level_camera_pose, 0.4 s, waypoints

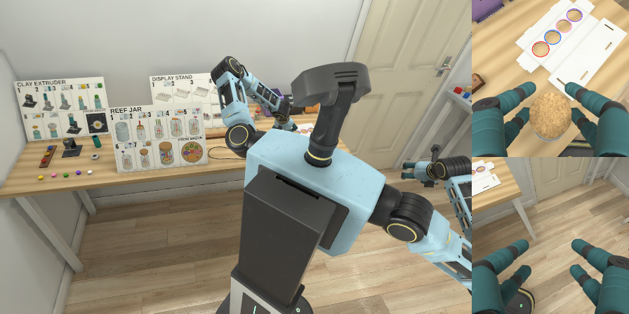R 676 699 689, 17 76 62, 96 0 -27, 50, tips 18 -33 131, 19 33 131, -19 33 131, -19 -33 131. L 272 808 1081, 28 85 45, 84 0 -54, 33, tips 19 25 131, 19 -25 132, -19 -31 132, -19 32 132. Base. Camera 1771, 2 68 74, 100 -3 0
R669675422517576562596500473050t500500500i500500500m500500500r500500500 L568702520528585545584500446033t500500500i500500500m500500500r500500500 B500500500

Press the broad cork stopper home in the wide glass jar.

Rt500501500m500501500 L565707517529585545584500446033t500501501i500499499m500543481r500457481
